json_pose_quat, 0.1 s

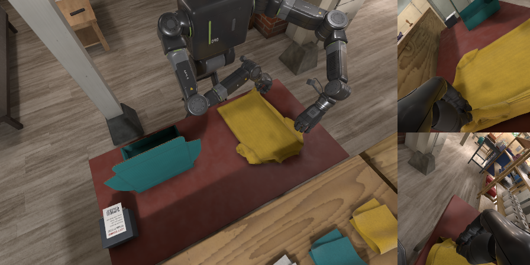R 229 166 60, 0 -1 -100, 7 100 0, 0, tips 14 39 125, 21 49 125, 2 49 126, -13 47 121, -28 49 109. L 527 166 96, 0 0 -100, -18 98 0, 0, tips 15 -37 125, 21 -50 125, 4 -48 125, -12 -47 121, -28 -49 109. Base. Camera 771 -428 932, -45 17 -88, 44 90 -5
{"right": {"position": [0.229, 0.166, 0.060], "rotation": [0.002, 0.034, 0.999, -0.003], "gripper": 0.000, "thumb": [0.014, 0.039, 0.125], "index": [0.021, 0.049, 0.125], "middle": [0.002, 0.049, 0.126], "ring": [-0.013, 0.047, 0.121], "little": [-0.028, 0.049, 0.109]}, "left": {"position": [0.527, 0.166, 0.096], "rotation": [0.002, 0.090, -0.996, 0.000], "gripper": 0.000, "thumb": [0.015, -0.037, 0.125], "index": [0.021, -0.050, 0.125], "middle": [0.004, -0.048, 0.125], "ring": [-0.012, -0.047, 0.121], "little": [-0.028, -0.049, 0.109]}, "base": [0.000, 0.000, 0.000]}

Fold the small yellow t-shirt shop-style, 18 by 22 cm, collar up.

{"right": {"position": [0.229, 0.163, 0.060], "thumb": [0.019, 0.075, 0.106], "index": [0.019, 0.028, 0.115], "middle": [0.005, 0.038, 0.120], "ring": [-0.013, 0.046, 0.121]}, "left": {"position": [0.527, 0.161, 0.095], "thumb": [0.020, -0.075, 0.105], "index": [0.018, -0.028, 0.114], "middle": [0.005, -0.039, 0.120]}}
